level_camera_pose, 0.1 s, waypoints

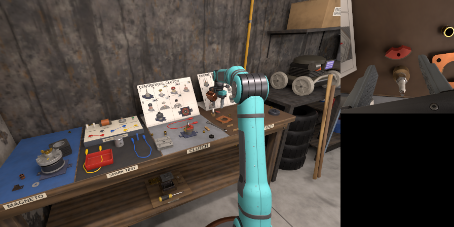R 324 516 1213, 0 100 0, 64 0 -77, 62. Base. Camera 583, -3 42 91, 100 6 0
R581629553500600500564500423062 B500500500

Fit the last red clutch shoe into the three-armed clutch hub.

B500501500
